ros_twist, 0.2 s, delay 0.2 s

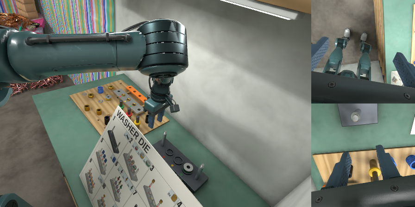R 199 -626 118, 0 0 -100, -55 83 0, 43. L 457 -15 438, 0 0 -100, 0 -100 0, 110. Base. Camera -308 -421 637, 74 -28 -62, -26 -96 12

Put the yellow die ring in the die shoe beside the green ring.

right_twist: {linear: {x: 0.213, y: 0.111, z: 0.000}, angular: {x: 0.01, y: 0.00, z: 0.16}}
right_gripper: {position: 0.043}
left_twist: {linear: {x: 0.000, y: 0.000, z: 0.000}, angular: {x: 0.00, y: 0.00, z: 0.00}}
left_gripper: {position: 0.110}
cmd_vel: {linear: {x: 0.000, y: 0.000}, angular: {z: 0.00}}
